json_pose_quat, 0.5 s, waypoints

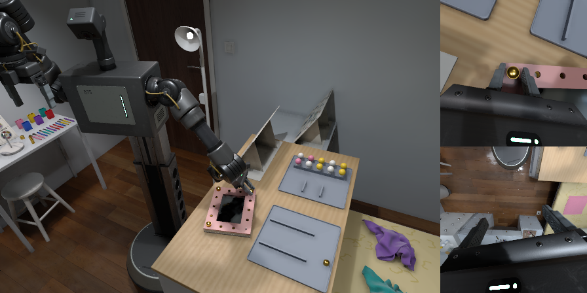R 384 -51 742, 0 0 -100, 0 100 0, 110. L -33 561 48, 9 64 -76, 99 -13 1, 33. Base. Camera 1014 683 1100, -78 -20 -59, -21 98 -6
{"right": {"position": [0.384, -0.051, 0.742], "rotation": [0.000, 0.000, -1.000, 0.000], "gripper": 0.110}, "left": {"position": [-0.033, 0.561, 0.048], "rotation": [0.225, -0.705, -0.620, -0.260], "gripper": 0.033}, "base": [0.000, 0.000, 0.000]}

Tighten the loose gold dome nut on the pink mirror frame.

{"left": {"position": [-0.034, 0.559, 0.047], "rotation": [0.307, -0.405, -0.848, -0.148]}}
